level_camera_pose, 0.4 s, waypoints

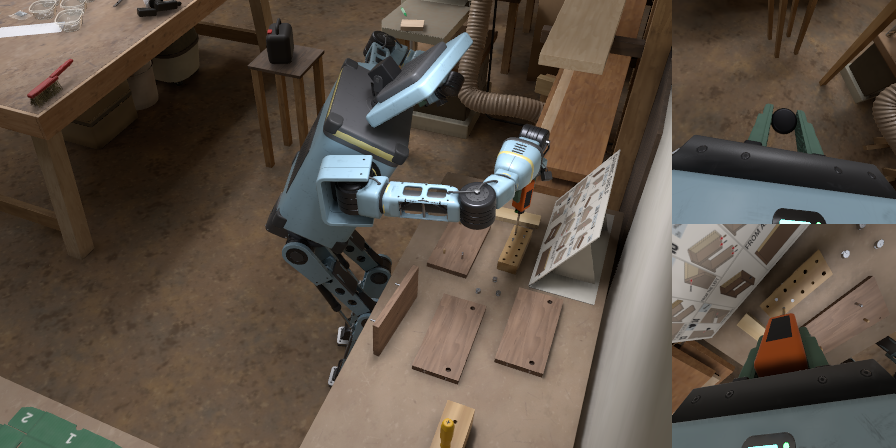R 500 1326 1537, 0 100 1, -82 0 -58, 42. L 286 1468 2296, -42 71 56, 80 0 59, 30. Base. Camera 2312, -3 68 73, 100 5 0
R625831634500600501418500442042 L571867824458571556580500559030 B500500500

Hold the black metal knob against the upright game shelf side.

R625831634499600500418500442032 L574868821460575553582505556000
